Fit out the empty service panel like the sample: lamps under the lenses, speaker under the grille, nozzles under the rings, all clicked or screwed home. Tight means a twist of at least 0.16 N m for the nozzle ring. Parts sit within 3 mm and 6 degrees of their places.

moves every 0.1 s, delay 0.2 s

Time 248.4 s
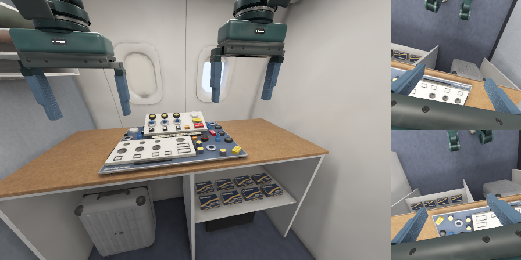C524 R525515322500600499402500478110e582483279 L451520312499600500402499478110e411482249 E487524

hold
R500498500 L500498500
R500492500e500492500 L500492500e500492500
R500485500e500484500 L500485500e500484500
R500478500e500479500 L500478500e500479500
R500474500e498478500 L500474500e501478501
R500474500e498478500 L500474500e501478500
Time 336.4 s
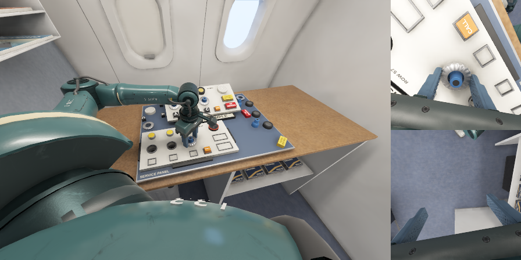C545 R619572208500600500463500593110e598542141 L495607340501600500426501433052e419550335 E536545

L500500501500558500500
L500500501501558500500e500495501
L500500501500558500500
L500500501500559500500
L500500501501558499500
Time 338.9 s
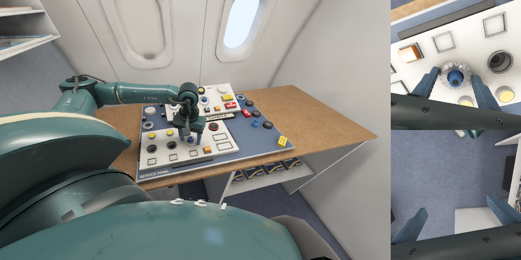C545 R619572208500600500463500593110e598542141 L495607340501600500400501510063e419550335 E536545

L501500500500463499500
L501500500500480500500
L500500500500494500500
hold
hold
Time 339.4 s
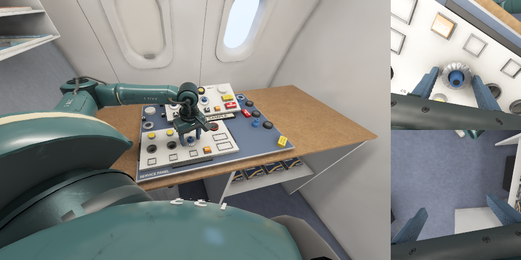C545 R619572208500600500463500593110e598542141 L496607340501600500415501448063e419550335 E536545

L500500500500500500460
L500500500500500500460
L500500500500500500460
L500500500500500500490
L500500500500505500490
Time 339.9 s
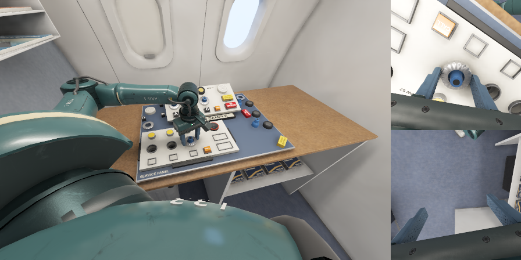C545 R619572208500600500463500593110e598542141 L495607340501600500415501448054e419550335 E536545

L500500500500518500490
L500500500500530500500e501495501
L500500500500540500500
L500500500500543500500
L500500500500540500500
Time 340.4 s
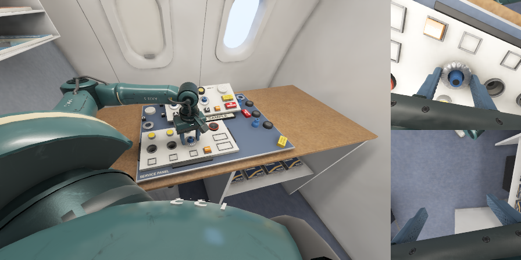C545 R619572208500600500463500593110e598542141 L495607340501600500403501476053e419549336 E536545

L500500500500534500500
L500500500500530500500
L499500500500526500500
L499500500500523500500
L499500500500520500500
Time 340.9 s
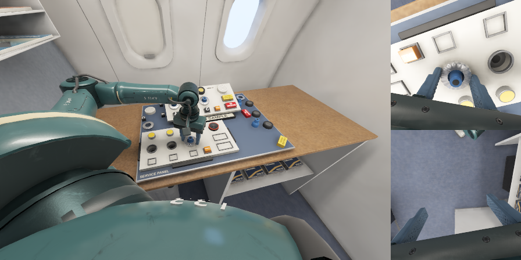C545 R619572208500600500463500593110e598542141 L496607340501600500408501539053e419549336 E536545

L500500500500516500500
L500500500500511500500
L499500500500506500500
hold
hold
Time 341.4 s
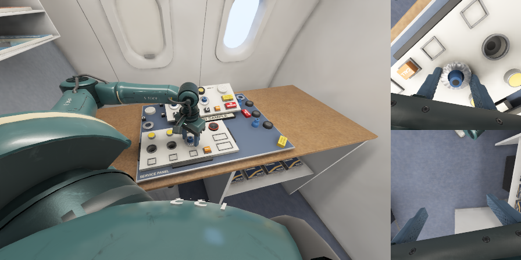C545 R619572208500600500463500593110e598542141 L495607340501600500423501563053e419549336 E536545

L500500500500500500510
L500500500500500500509
hold
hold
hold
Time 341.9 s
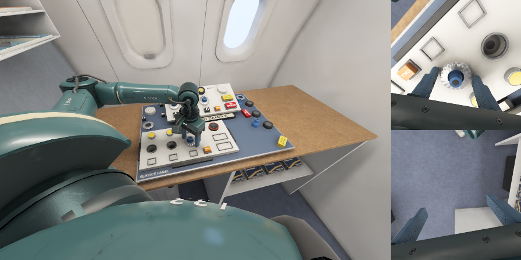C545 R619572208500600500463500593110e598542141 L495607340501600500423500564062e419549336 E536545

hold
L500493500500500500508
L499486501
L497481503
L493481507
L485483516500496500500
L475485526500491500500
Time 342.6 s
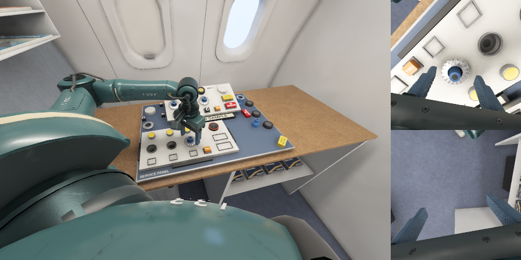C545 R619572208500600500463500593110e598542141 L495601341501600500423501564070e418547335 E536545

L466487535500484500500
L460488540500479500500
L457489544500474500500
L457490545500471500500
L456493545500469500500
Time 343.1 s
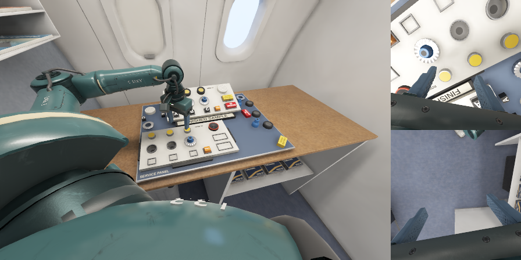C545 R619572208500600500463500593110e598542141 L479594357501600500409501543070e407543328 E536545

L456496545500469500500
L456499545500470500500
L456502546501470501500
L458507544501472501500e504499505
L461512541501476500500
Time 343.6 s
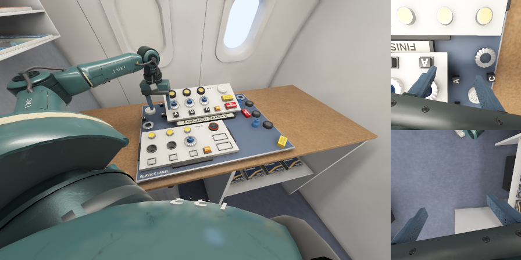C545 R619572208500600500463500593110e598542141 L455591381502600500401502488070e404542326 E536545

L467516535501481500500
L475520527500487501500
L485518517500493501500
L492513509501497501500
L497507504501499500500
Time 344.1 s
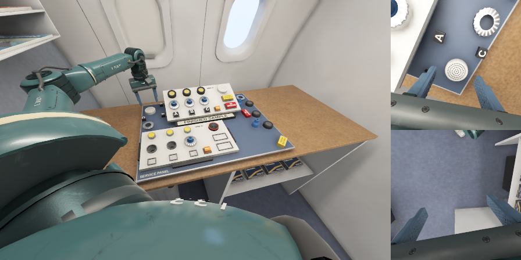C545 R619572208500600500463500593110e598542141 L438599399501600500411501454070e409544330 E536545

hold
hold
hold
L500500500
hold
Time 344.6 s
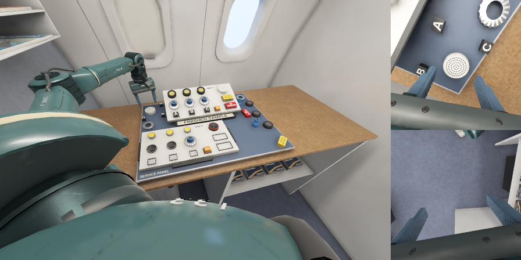C545 R619572208500600500463500593110e598542141 L437601401501600500412501453070e409544330 E536545

L500502500
L500508499
L501514499
L501520499
L500522499
L500518499
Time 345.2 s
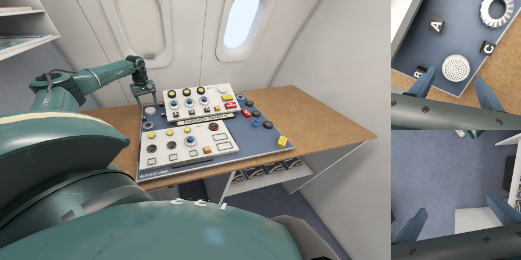C545 R619572208500600500463500593110e598542141 L437607401501600500412501453070e409545330 E536545

L500511500
L500505500500500501500
hold
hold
hold
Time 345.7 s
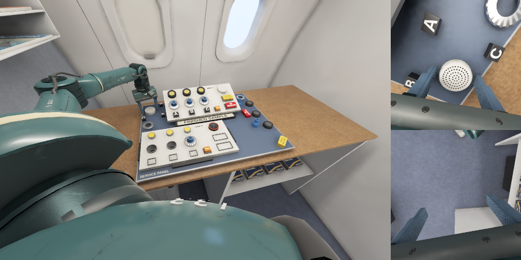C545 R619572208500600500463500593110e598542141 L437612400500600500412500453070e410547330 E536545

L500500500500500500460
L500500500500500500460
L500500500500500500460
L500500500500500500460
L500500500500500500490
L500500500500500500490
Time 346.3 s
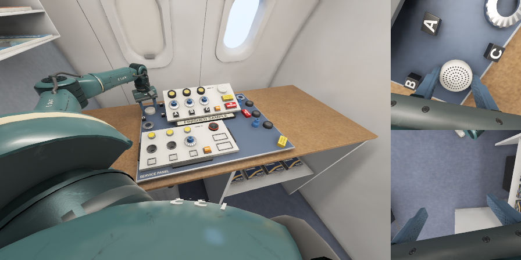C545 R619572208500600500463500593110e598542141 L437612400500600500412500453057e410547330 E536545

L500500500500500500490
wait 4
L501493498
L502485495
L506475487500498499500
L513469479500496499500
L524467471499495500500
L535468467499493500500
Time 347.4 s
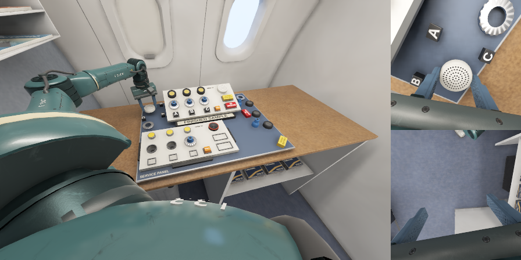C545 R619572208500600500463500593110e598542141 L440603395501600501413501450057e406544327 E536545

L544474466499491500500
L548480467499490500500
L552488469499490500500
L555492471500490500500e516500514
L556497473500489500500e522500517
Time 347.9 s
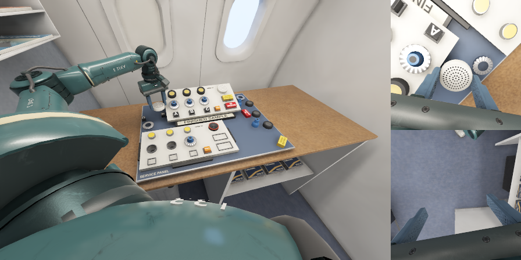C545 R619572208500600500463500593110e598542141 L462590378501600500422501437057e406542327 E536545

L557500475500489499500
L558505477499489499500
L558508479499489499500
L559511483499489500500
L557513487500490500500
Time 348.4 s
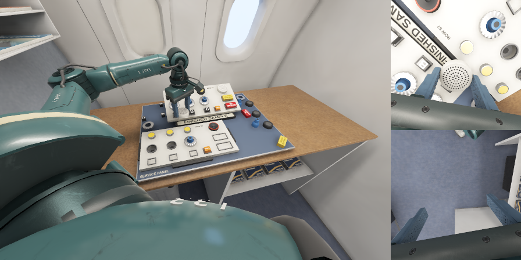C545 R619572208500600500463500593110e598542141 L492591365501600500436500423057e421544337 E536545

L553515492500492500500
L545515497501494499500
L535514501500496499500
L525513504
L515511505500499500500
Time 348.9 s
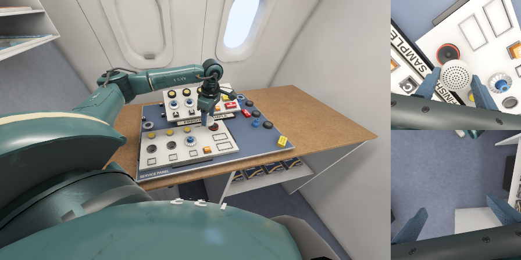C545 R619572208500600500463500593110e598542141 L518598361501600499447500415057e444549344 E536545

L508508504
L503505502
hold
hold
hold
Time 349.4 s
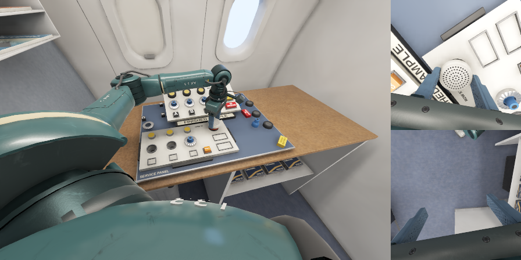C545 R619572208500600500463500593110e598542141 L522602362501600499448500415057e448551344 E536545

L500501499
L499503499
L499504499
L500505500
L500505500
L500505500
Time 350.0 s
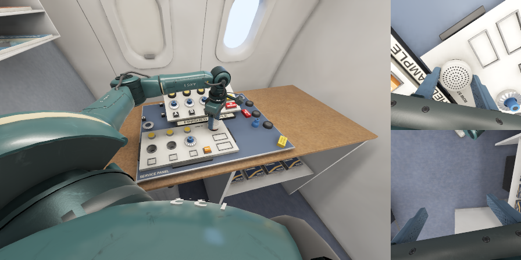C545 R619572208500600500463500593110e598542141 L522604362501600499448500415057e448551344 E536545

L500503500
hold
hold
L500503500
L500505500
L500507500
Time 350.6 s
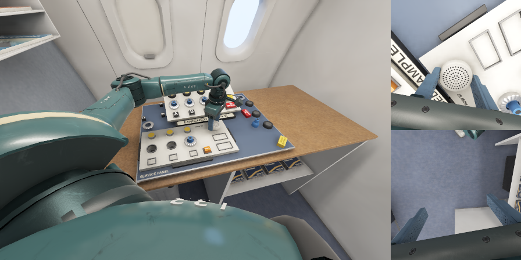C545 R619572208500600500463500593110e598542141 L522605362501600499448500415057e448552344 E536545

L500507500
L500509500
L500512500500500500500
L500514500
L499515500
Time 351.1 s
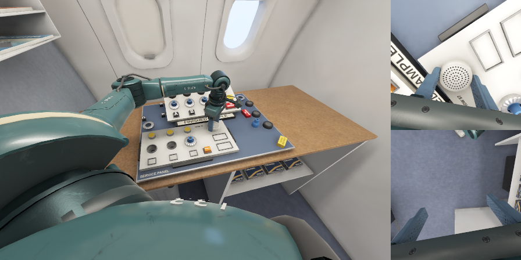C545 R619572208500600500463500593110e598542141 L522607362501600500448500415057e448553344 E536545

L499516500
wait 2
L499518500
L499521500
L499523501
L500523501
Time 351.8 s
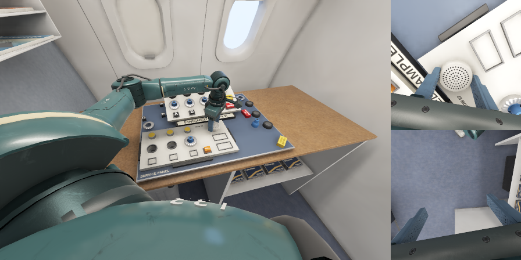C545 R619572208500600500463500593110e598542142 L523607363502600500448501415057e448553345 E536545

hold
hold
L499513501
L499508501
L500504501
L500501501
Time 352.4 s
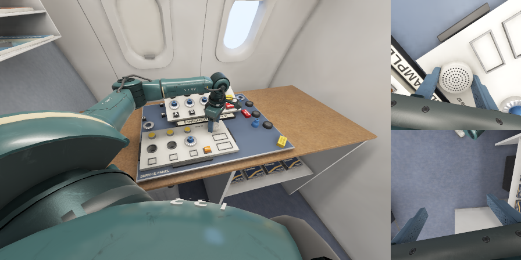C545 R619572208500600500463500593110e598542141 L522608362501600500448500415056e448553344 E536545

L500499501
L500499501500500500500
hold
hold
L500499501500500500510
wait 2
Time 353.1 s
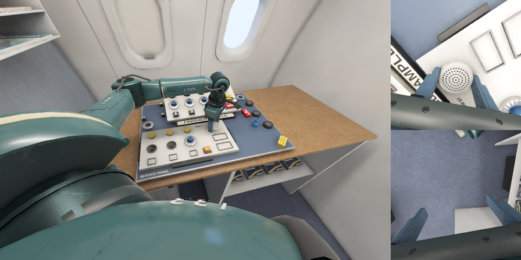C545 R619572208500600500463500593110e598542141 L522608362501600500448500415056e448553344 E536545

hold
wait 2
L500493500
L499485501
L492474505500498500500
L483468511500496499500e487483501
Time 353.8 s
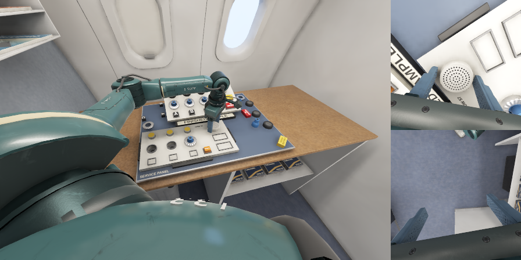C545 R619572208500600500463500593110e598542141 L522606362501600500448500415066e448552344 E536545

L471466520499493498500
L461469527499490498500
L455475531498487497500
L453479533498485497500
L452483534499483497500
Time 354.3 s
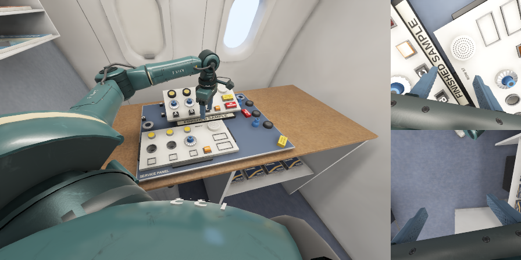C545 R619571208500600500463500593110e598542141 L509589372504600499458501409066e435544342 E536545

L452486535499482497500
L451490535499482496500
L451492536500482496500
L450494537500482496500
L451497536500483496500
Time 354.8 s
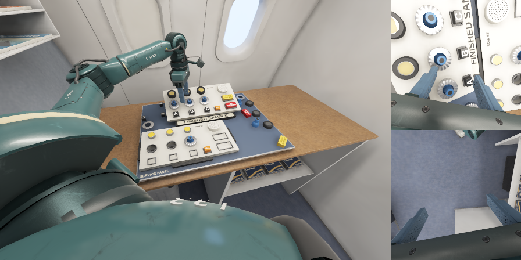C545 R619571208500600500463500593110e598542141 L483582390512599498489500401066e423542338 E536545

L451501536501485497500
L453504534501487498500
L460508529501490498500
L469512523501493499500
L480518516501496500500
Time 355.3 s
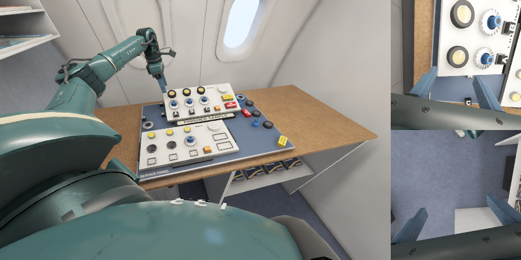C545 R619571208500600500463500593110e598542141 L458582409518598502517499401066e423541338 E536545

L490524509
L497531504
L499533501
L500527501
L500517500
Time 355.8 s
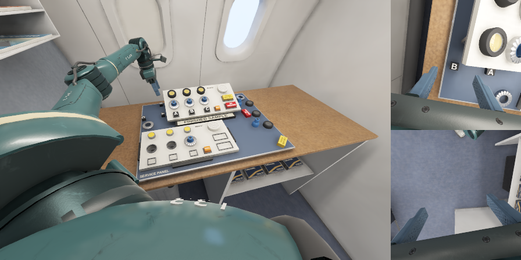C545 R619571208500600500463500593110e598542141 L450594415518598504521500402066e425545339 E536545

L501508500
L500503500
hold
hold
hold
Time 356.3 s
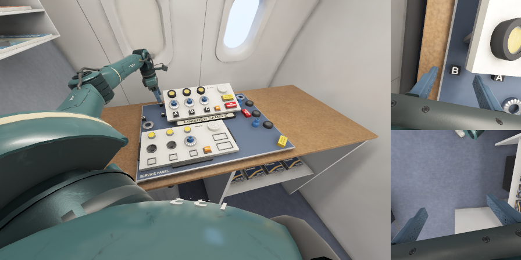C545 R619571208500600500463500593110e598542141 L450601415518598504521500402066e425547339 E536545

L501507500500499500470
L501514501
L501519501500499500500
L500520500500499500500
L500516500
